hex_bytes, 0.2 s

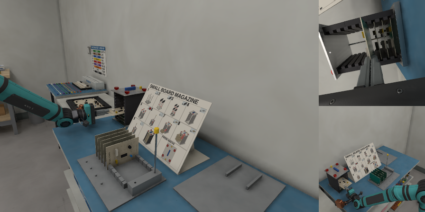R -291 380 988, 86 0 52, 0 100 0, 1. Base. Camera 463, 1 32 95, 100 -4 0

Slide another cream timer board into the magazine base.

7AF7FD9B7800800800FFF800800800
